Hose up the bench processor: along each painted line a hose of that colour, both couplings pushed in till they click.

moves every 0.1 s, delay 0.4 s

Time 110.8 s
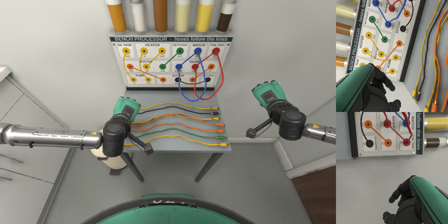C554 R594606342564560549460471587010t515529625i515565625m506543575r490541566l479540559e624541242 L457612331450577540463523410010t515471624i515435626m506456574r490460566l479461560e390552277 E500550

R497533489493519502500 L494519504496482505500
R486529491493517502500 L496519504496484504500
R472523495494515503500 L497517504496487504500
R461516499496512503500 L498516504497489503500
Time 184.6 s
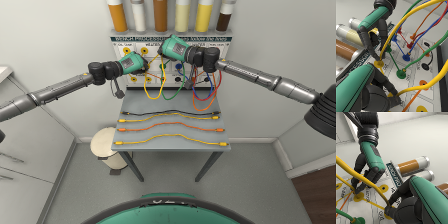C553 R493581386463557573418443504000t516540625i517557626m506545563r490542556l479542551e587555293 L472599388529569566421556476000t517465626i517448625m506456567r490459560l478459554e397559283 E500550

Rt499489500i499508500r500499505 Lt498507499i498488500m500500506
Rt499489501i498509501m500500505 Lt499508499i498487501m500500502r500500502l501501503
Rt499494500i498507500m500500502r500500502l500500502 Lt500504499i498489501m500500501r500500502l500500502
R499499500t500499500i499502500m500500502r500500502 Lt500501500i499497500
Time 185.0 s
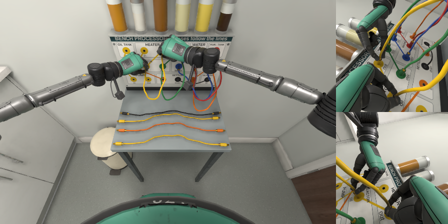C554 R493581384465557574418443505000t516538624i517557625m506543568r490541560l479540554e588554290 L472599385528569566421556475000t516465625i516445624m506457571r490459562l478460556e396558280 E500550

R501498498i500499500r500500502 L499498498i500501500r500501501
R510492489500501500500l501500501 L494493492i500503500r500501501
R520487478500503500500r500499501 L489487485
R529483469500505500500r500499501 L485484480500499500500
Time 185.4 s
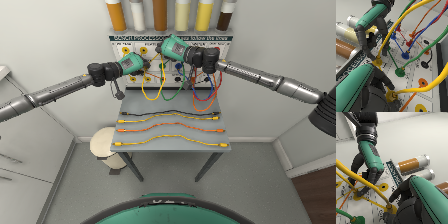C554 R493581384465557574418443505012t515528624i515567625m507543573r490541564l478539559e588554289 L472600386527570567421555475012t515472624i515433625m507457574r490459565l479461559e396559280 E500550

R533483465500507500500 L484485478500498500500
R537485466500508499500 L483488479500498501500
R538488468500508499500 L483490481500498501500
R541493471499509499500 L484493483500496501500
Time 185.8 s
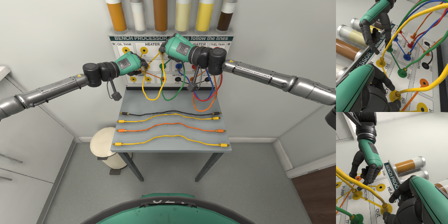C554 R500576377468557575418443508011t515529624i515565625m507543574r490540566l479539560e597550284 L468596381527569567421555474010t515471624i515435625m507457574r490460566l479461560e390555275 E500550

R543499473498510499500 L486498484500493501500
R545504477498512498500e524487465 L488502485501491501500
R546509481498513497500 L490505487500490502500
R546512484497513496500 L491507489500488503500
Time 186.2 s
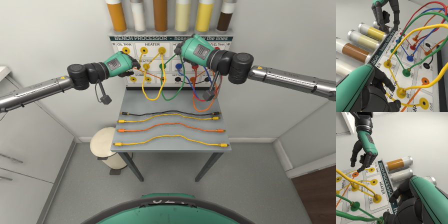C554 R518572362479558579420444520010t515529624i515565625m507543574r490540566l479539560e612543272 L460592372522570568421554470010t515471624i515435625m507457574r490460566l479461560e383550268 E500550

R547516485496513496500 L492508490499487504500
R547516486496513496500 L493510489498487505500
R546516487496514495500 L493509490498487506500
R545517487495514495500 L493510490497487506500
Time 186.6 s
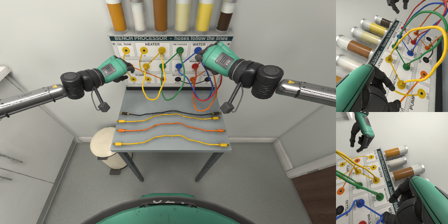C554 R534574355493560579422447533010t515529624i515565625m507543574r490540566l479539560e620539258 L456593368511570571425553460010t515471624i515435625m507457574r490460566l479461560e379548263 E500550

R544519487495515495500 L494511490497486507500
R542523489495515495500 L494513490496485507500e504500508
R538527491494516495500 L495514490496485507500e506502510
R534532494494517495500 L496517490495484507500
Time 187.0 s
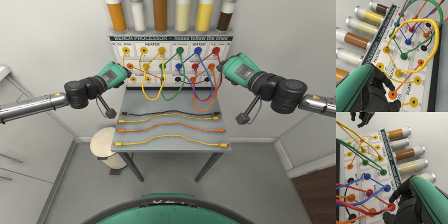C554 R553581350511565575427454550010t515529624i515565625m507543574r490540566l479539560e624536246 L452597364494572569430546446010t515471624i515435625m507457574r490460566l479461560e379546263 E500550

R529536496494517494500 L497519490495483508500
R522541498493517494500 L498522490494483508500
R517543499493517495500 L498523490494483508500
R513544501493518495500e489517532 L499523490494483507500
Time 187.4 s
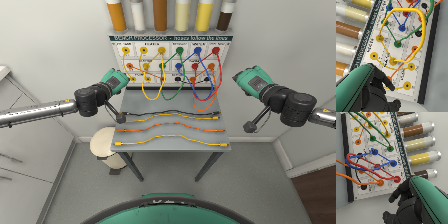C554 R569592346531569566437463569010t515529624i515565625m507543574r490540566l479539560e625536241 L449603359473574561439536429010t515471624i515435625m507457574r490460566l479461560e381548267 E500550

R511544502494518495500 L499523491495483507500
R505542504494517495500 L499524492495483507500
R499542505493516496500 L499525494495484507500e525515518
R486535508494515496500 L500524495495486506500
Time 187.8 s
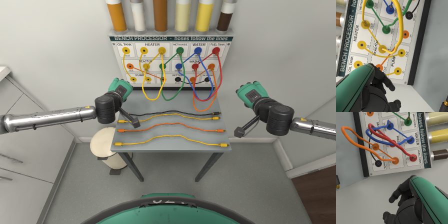C554 R578609344550572549454474585010t515529624i515565625m507543574r490540566l479539560e622542250 L448612355452575547454524414010t515471624i515435625m507457574r490460566l479461560e388554273 E500550

R473528510495513497500 L500522498495488504500
R462518510496510498500 L500520500496491503500
R458511510497507498500 L500518502498493502500
R456507510497506498500e461517530 L500516503498495502500
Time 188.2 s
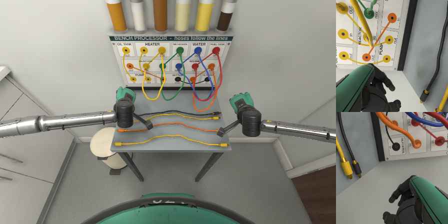C554 R579626346563571530473485595010t515529624i515565625m507543574r490540566l479539560e614551264 L447622351437572529473515405010t515471624i515435625m507457574r490460566l479461560e397560280 E500550

R459506510498505499500e462514527 L501514503498495502500
R473503507499504499500 L501508502
hold
L500499500
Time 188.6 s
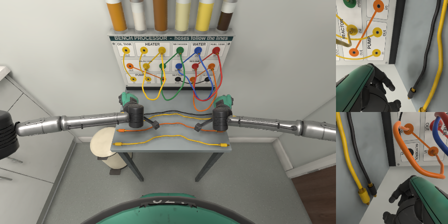C554 R563632350568571518484490598010t515529624i515565625m507543574r490540566l479539560e599561278 L447630351432571519483510402010t515471624i515435625m507457574r490460566l479461560e404565282 E500550

hold
R500500499
R500503501500499501500 L499503500
R501509502 L499509500
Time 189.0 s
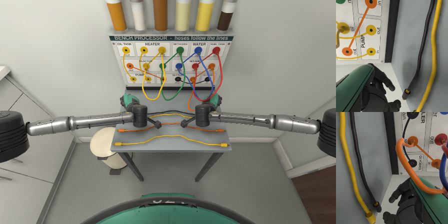C554 R557633351570570515487491599010t515529624i515565625m507543574r490540566l479539560e593563282 L447632352431570516485508401010t515471624i515435625m507457574r490460566l479461560e406566283 E500550

R502513503 L499514500501499499500
R500514501 L500514500
R500512500 L500511500500500500500
R500509500 L501509499
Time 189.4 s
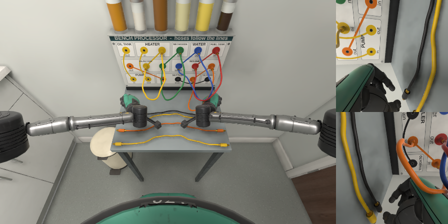C554 R557634352569571516487491599010t515529624i515565625m507543574r490540566l479539560e593563282 L447633352431571516485508401010t515471624i515435625m507457574r490460566l479461560e407567283 E500550

R500507500 L500508499
R500508500 L500508500
R500508499 L499507500
L499506500t503500500
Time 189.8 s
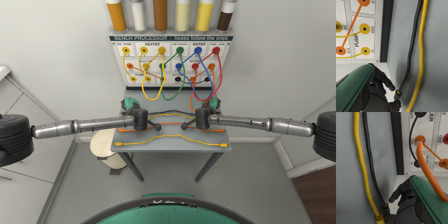C554 R557639352569571516487491599010t515529624i515565625m507543574r490540566l479539560e591565281 L447638352431571516486509401010t515471624i515435625m507457574r490460566l479461560e408569283 E500550

Rt506499501 Lt506501501
Rt507499501i500499500 Lt507501501
Rt508498501 Lt508501501
Rt506501501i500496500 Lt506498501i500502500
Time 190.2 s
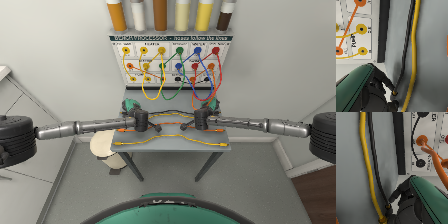C554 R557640353569571516487491599009t510530624i515565626m507543574r490540566l479539560e590566282 L447640352431570516486509401009t510470624i515435625m507457574r490460566l479461560e409570283 E500550

Rt505504501i501494500 Lt505496500i501504500
Ri501494500 Lt505495500i501505500
Rt505506500i501492499 Lt505494500i501506500
Rt504507500i501491499 Li501506500
Rt504507500i501491499 Lt504495500i501507499
Rt504506500i501490499 Lt504495500i501508499
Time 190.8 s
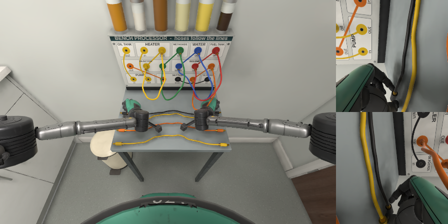C554 R557640353569571516487491599008t510531624i515564626m507543574r490540566l479539560e590566282 L447640352431570516486509401008t511469624i515436626m507457574r490460566l479461560e410570283 E500550

Rt504506498i501490497 Lt503500500i501509499
Rt505514495i503481493m500500497r500500498l500500498 Lt504495499i501509498
Rt506523491i505473488r500500497 Lt505486495i503517493m500500498r500500498l500500498
Rt506524490i506471487m500500497l501500497 Lt506477491i505524489m500500497r500500497l501500497
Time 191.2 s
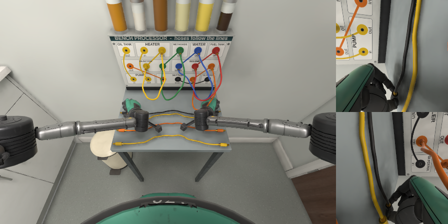C554 R557640353569570516486490599002t511536625i515561627m506544574r490540566l479539560e590566282 L447640353431570517486510402002t511465624i515438626m507457574r490460566l479461560e409570283 E500550

Rm500500497r500500497 Lt505476490i505526488m500500497
Ri505471487m500500497r500500497l501501497 Lm500500497r500500497l501499497
Rm500500497 Lt505478491m500500497r500500497
Rm500500497r500500497l500500498 Lm500500497l500500498
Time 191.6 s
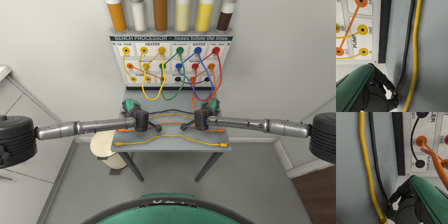C554 R557640353569570517486490599000t512538624i515560627m507544572r490540564l479539558e590566282 L447640353431570517486510402000t512463624i515440626m507457573r490460565l479461559e409570283 E500550

R501506498t505523491i505471487m500500497l500500498 Lm500500497r500500497l500500498
Rm500500497r500501497l500500498
Lm500500497r500499497l500499498
R501503498t505521491i505473488m500500497l500501498 L499503498t505480493i505524490m500500497l500499498
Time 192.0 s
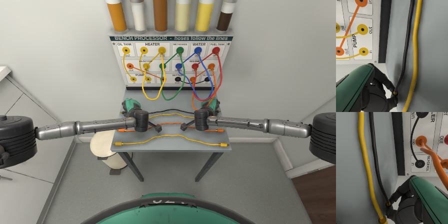C554 R557640353569570517487490599000t512538624i516560627m507544568r490540561l479540555e590566282 L447640353431570517486510402000t512462623i515440626m507456569r490460561l479460555e409570283 E500550

R501499498t505520492i505474489m500501498r500501499 L499498498t504482493i504523490m500500497
R501488498t504519493i504475490m500501498 L499488498i504522491m500499497r499499499l500499499e495492502
R500474498t504519493r499501499l500501499 L501474499t504483494r499499499l500499499e492487503
R499467490500498501500t503513496i501482494r499501499 L501467491500501499500t505486495i498517493e485485500
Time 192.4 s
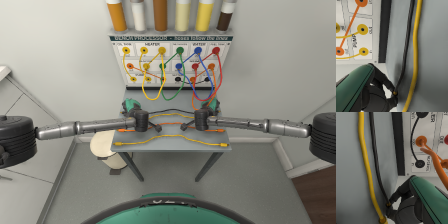C554 R557640353569570517486490599000t512538624i515560627m507544565r490541558l479540553e590566282 L447640353431570517486510402000t512462623i515440626m507456566r491459558l479460553e409570283 E500550

R499470475499496502500t505508498i496489496 L501469476499503497500t507488496i502515495r500499499
R500477460499494504500t508509498i497489496r500501499e529486483 L500476462499506496500t506489497i502512496
R500481452499493505500t508512496i502486495e531485478 L501481454498508495500t505486496i502514496r500499499
R501481452499490505500t505516495i502485494e532483473 L502481455498510494500t503484495i502515495
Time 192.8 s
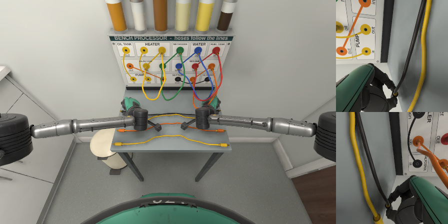C554 R557634352569571516486491599000t510538624i522557627m507545563r490542557l478541551e594563281 L447633351431571517485509401000t510463624i516441626m507455563r490458557l478458551e406566283 E500550

R501476460498487506500t502518494i502483494 L504476462497513493500t503482494i503517494
R502471473498484507500t502519494i503481493 L507470475496515492500i503518493
R503469485497483508500t503520493i504479492 L510468486495516492500t502482494
R504470494497483507500t503520493 L514469495495517492500
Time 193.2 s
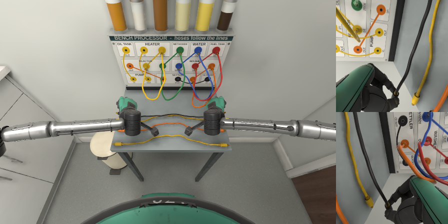C554 R556624334562575523476491597002t515535625i516558626m507545563r490543556l478542551e606557272 L448623335439576523475509404001t514464624i516441626m507455563r490457556l478458551e394561276 E500550

R506473500498483507500 L519473500496517493500
R508479502499483506500 L523478503497517494500
R511484504499483505500t507519493 L528483504498517495500t502485494i502515494
R513489504500483505500 L532488504498517495500t502490497i502510497r500499500e504494509
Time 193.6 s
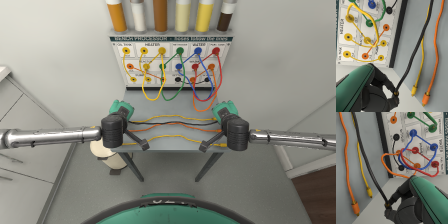C554 R556613327549581532458490590001t514536625i519558627m507545563r490543556l478542551e619546259 L451613328451582529458507409001t513464624i516441626m507455563r490457556l478458551e384553268 E500550

R514493505501483505500t510518493 L535492505499517495500t502492497i502508497e507496513
R515495506502483505500 L536496506500517496500
R515497506502482505500 L537500506501517496500i501509497m500500501
R517501506504482506500t510519494i498479491 L536505507502517495500t502489497i501510497
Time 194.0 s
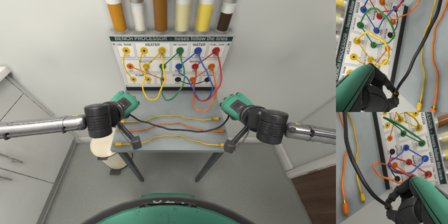C554 R559605328534585541439487578000t510537624i521557627m507545563r490543556l478542551e625537244 L462605329466587536438508422001t513464624i516441626m507455563r490457556l478458551e383549269 E500550

R517505505505482506500t511519494 L535512506503517495500t502487496i501512496
R515507505505485506500 L529515505504514495500t502486496i502514496
R510505505505491505500t511518493i496478490 L519513503503510496500t502485495i502516494m500500499
R507504504504495504500t510516495i494481492e500497503 L510511502503506497500t503483494i503517493e501504500
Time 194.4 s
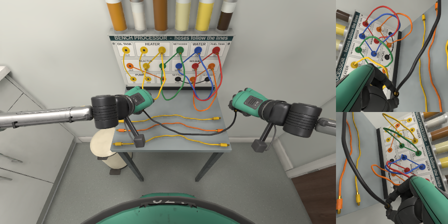C554 R564603330518585549423481561000t511537624i522557627m507545563r490543556l478542551e626533234 L477603332480588543422512438001t513465624i516441626m507455563r490457556l478458551e387549274 E500550

R504504502503495503500t507511497i495487495r500501500e500497504 L506510502503505498500t502488497i501512496e502504500
R505506501502495503500t502511497i501491497e501498504 L506511501502504498500t502491498i501508498
R505507501502495502500t497512496e500501502 L507511501502504497500
R505504503503496502500e500503502 L508509502503504497500m500500501
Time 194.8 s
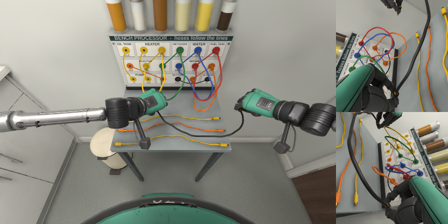C554 R569605333503582558416471545001t514536625i518558627m507545563r490543556l478542551e626532233 L488608334492587549414519453001t512464624i516442626m507455563r490457556l478458551e390553276 E500550

R506507503504495503500m500500501r500500501l500500501 L510514504504505496500
R511513505506492506500 L514524505507508493500
R513519507508489508500 L517534507510511490500
R513521510509489509500 L518537509512512488500t503489496i502510496
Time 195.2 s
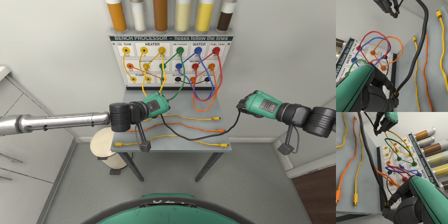C554 R570607333496580560414467539002t517535625i516558626m507545563r490543556l478542551e626532234 L491613335498585552412523459001t512465625i516441626m507455562r490457556l478458551e391556276 E500550

R507521515508490509500e493535515 L516534515513511488500t503488496i502512496
R498521526507491508500e487544523 L514526525512509488500t502486495i502514495
R488520536506493506500 L509518534509507490500t502484495i502515495m500500499
R481514544505496504500t500512496i502488496l501500500 L504507541506504493500t503483494i503517494
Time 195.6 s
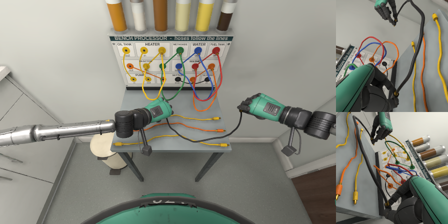C554 R574612336482573566413456525002t516535625i516558626m507545564r490543557l478542552e625539238 L497623337513579560411536473001t512464625i516441626m507455563r490457556l478458551e395568271 E500550

R477513544502498503500t500514496i502486495r500500499 L502499544504502496500i503516494
R475511545501498502500t500515495i503484495m500500499 L503493545503501497500t505483494i503518493
R475511544501498501500t501517494i503483494l500500499 L504491544503502497500t505482494i503519493
R476510543502499501500t502519493i503482493 L504492543503502497500t504486496i502514495
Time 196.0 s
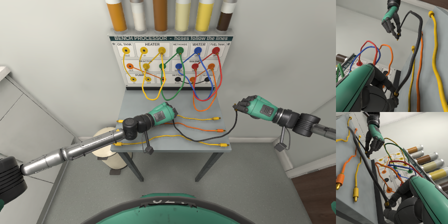C554 R571621350466563570417445509002t516535625i516558626m507545564r490543557l478542552e619556249 L503632351533566568415552490001t512464624i516442626m507455563r490457556l478458551e408587261 E500550

R479509539t502521493i503480492 L503493540502501497500t503488497i502512496
R483507532501500501500 L503494533t503490497i501510497
R488505522 L502495523t503491497i501509497
R494503510t503519493i503482493 L502497511501500500500
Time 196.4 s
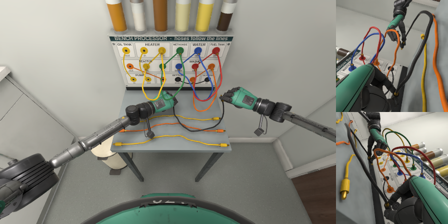C554 R562625365463561570418443506001t514535625i516558626m507545563r490543556l478542551e606567264 L505629366537562569417556494001t513464624i516442626m507455563r490457556l478458551e420588269 E500550

Rt502514496i502488496 Lm500500501
Rt502511497i502490497 L500499499
Li501508497
hold
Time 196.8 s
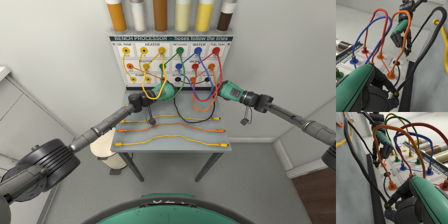C554 R556628377461560570419442505001t514535625i516557626m507545563r490543556l478542551e595570274 L506627378539561570418558495001t513465625i516442626m507455563r490457556l478458551e428586276 E500550

Rm500500501l501500501
hold
L500500501
hold
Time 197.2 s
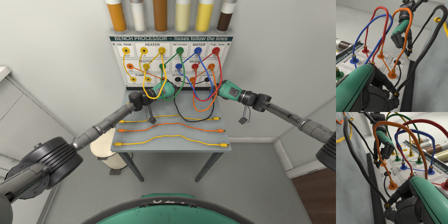C554 R556628378462560570418442505002t514535625i516558626m507545563r490543556l478542551e596570274 L506627378539560570418558496001t513466624i516442626m507455563r490457556l478458551e428586276 E500550

hold
hold
R495491504 L504492503
R491483508 L508485507
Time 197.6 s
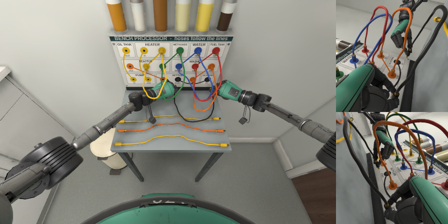C554 R556628377462560570418442505002t514535625i516558626m507545564r490543556l479542551e596570274 L506627379539560570418558496001t513465624i516442625m507455563r490457556l478458551e429586276 E500550

R489479511 L510482509
R491483511 L509487509
R494488510 L507490508
R496492508 L505493507
R498496504 L502496504
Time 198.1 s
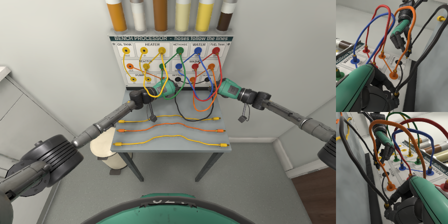C554 R553623380462560570418442505002t514535625i516558626m507545564r490543556l479542551e596568275 L508623381539560570418558496001t513465624i516442625m507455563r490457556l478458551e429584279 E500550

L501498501499500501500t501490497r500501501l500500501
R500499500 L500499500
Lt502488497i502510497
Lt502486496i502512496r500499499l500500499
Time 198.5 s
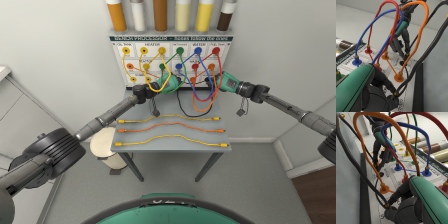C554 R552619383462560570418442505002t514535625i516558626m507545564r490543556l479542551e595567277 L511620383539560570418558496001t513465624i516442625m507455563r490457556l478458551e431582281 E500550

Lt503485495i502514495m500500499
Lt503483494i502515494
Lt504482494i503517494
L501499500t503481493i503518493
